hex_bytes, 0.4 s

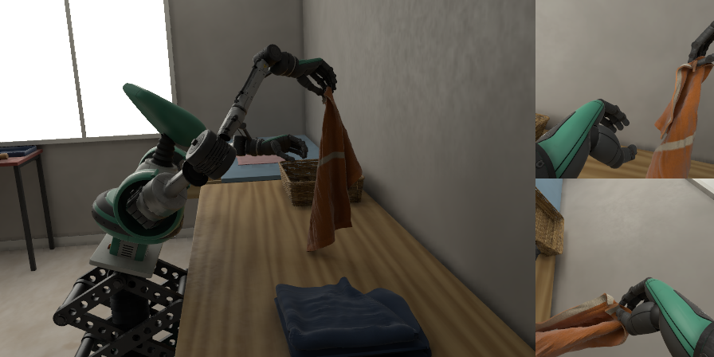R 165 118 1488, 67 74 3, 43 -42 80, 0, tips 21 46 121, 21 65 127, 4 57 125, -12 53 122, -27 56 109. L 85 327 1639, 59 40 -70, -79 43 -43, 36, tips 15 -22 124, 21 -72 126, 4 -72 126, -12 -73 122, -28 -75 109. Base. Camera 1393, -1 24 97, 100 4 0

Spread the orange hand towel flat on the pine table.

810800840800800800FFF80080080080080080080080080080080080080080080083F83589E8B4811590A12800800800800800800800800800800800800800800800800800800
